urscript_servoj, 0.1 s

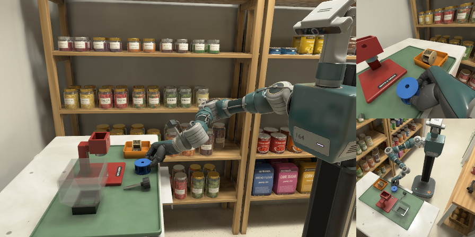R joints 48 60 -64 120 13 -93 150, 565 -281 25, 69 12 -72, 17 -99 0, 6, tips 16 30 124, 16 59 125, 7 44 71, -10 40 63, -21 39 56. Torso joints 626. Base. Camera 776 532 470, -36 -88 -30, -93 38 2
servoj([0.8440, 1.0542, -1.1085, 2.1024, 0.2208, -1.6155, 2.6108])
rq_move(239)
set_thumb([0.016, 0.030, 0.124])
set_index([0.016, 0.059, 0.125])
set_middle([0.007, 0.044, 0.071])
set_ring([-0.010, 0.040, 0.063])
set_little([-0.021, 0.039, 0.056])
set_torso([0.626])
set_base([0.000, 0.000, 0.0000])

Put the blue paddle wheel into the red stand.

rq_move(255)
set_thumb([0.017, 0.038, 0.122])
set_index([0.017, 0.051, 0.122])
set_middle([0.007, 0.044, 0.068])
set_ring([-0.010, 0.040, 0.059])
set_little([-0.020, 0.039, 0.054])
set_base([0.000, 0.000, -0.0002])
